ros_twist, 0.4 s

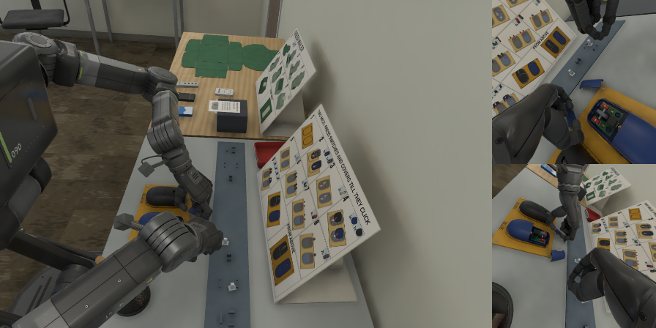R 467 -174 878, 0 1 -100, 38 93 1, 0, tips 16 42 121, 17 53 122, 6 43 72, -10 40 64, -21 39 58. L 438 -5 816, -13 -5 -99, -90 43 10, 13, tips 18 -27 107, 17 -67 108, 6 -43 74, -10 -40 66, -22 -39 59. Base. Camera 525 -576 1493, 6 76 -65, 100 -2 7

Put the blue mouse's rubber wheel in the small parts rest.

right_twist: {linear: {x: -0.007, y: 0.012, z: -0.001}, angular: {x: 0.01, y: 0.00, z: 0.05}}
right_gripper: {position: 0.005}
right_thumb: {thumb_x: -0.003, thumb_y: -0.027, thumb_z: 0.010}
right_index: {index_x: -0.006, index_y: 0.024, index_z: 0.010}
right_middle: {middle_x: 0.000, middle_y: 0.000, middle_z: 0.005}
right_ring: {ring_x: 0.000, ring_y: -0.001, ring_z: 0.005}
right_little: {little_x: -0.001, little_y: -0.001, little_z: 0.005}
left_twist: {linear: {x: 0.001, y: 0.001, z: 0.002}, angular: {x: 0.00, y: 0.00, z: 0.00}}
left_gripper: {position: 0.013}
left_thumb: {thumb_x: 0.000, thumb_y: 0.000, thumb_z: 0.000}
left_index: {index_x: 0.000, index_y: 0.000, index_z: 0.000}
left_middle: {middle_x: 0.000, middle_y: 0.000, middle_z: 0.000}
left_ring: {ring_x: 0.000, ring_y: 0.000, ring_z: 0.000}
left_little: {little_x: 0.000, little_y: 0.000, little_z: 0.000}
cmd_vel: {linear: {x: 0.000, y: 0.000}, angular: {z: 0.000}}
